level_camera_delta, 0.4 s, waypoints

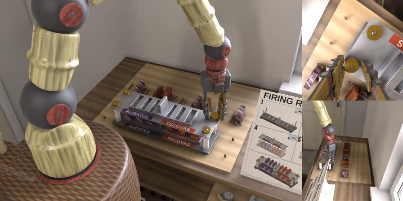R 163 826 915, 1 100 0, -99 1 -12, 37. Base. Camera 956, -5 63 77, 100 8 0

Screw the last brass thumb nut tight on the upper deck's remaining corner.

R501500499499396500500 B500500500
